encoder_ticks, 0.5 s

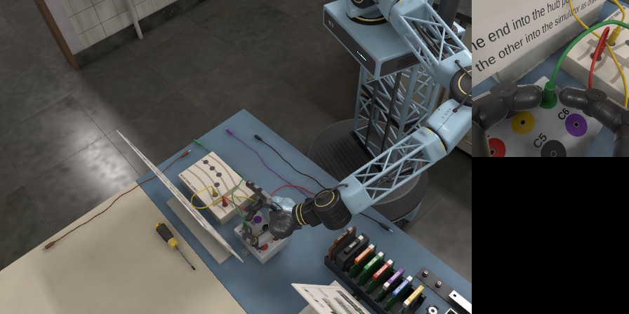R joints -94 97 -71 88 31 35 167, 705 440 63, 74 -47 -49, -51 -86 5, 17, tips 0 -21 157, 30 121 160, 0 19 160, -30 123 159. Torso joints 581. Base. Camera 817 1086 1157, -12 -63 -77, -93 34 -13
983,3147,1235,3044,2398,2441,3951,17,0,-21,157,30,121,160,0,19,160,-30,123,159,581,0,0,2048

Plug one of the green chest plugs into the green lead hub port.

1049,3015,1308,3068,2477,2411,3801,18,0,-21,157,30,124,157,0,20,160,-30,124,158,576,0,0,2048
